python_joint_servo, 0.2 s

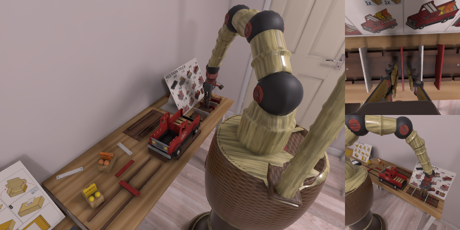R joints 67 52 30 66 0 32 -51, 294 -613 37, 0 0 -100, -26 -96 0, 22. Torso joints 423. Base. Camera 178 557 799, 25 -76 -60, -95 -32 1
arm.servo_j([1.165, 0.904, 0.519, 1.151, 0.000, 0.559, -0.899])
arm.gripper.move(0.022)
torso.move(0.423)
base.move(0.000, 0.000, 0.000)

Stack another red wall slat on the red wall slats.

arm.servo_j([1.165, 0.904, 0.519, 1.150, 0.001, 0.559, -0.899])
arm.gripper.move(0.000)
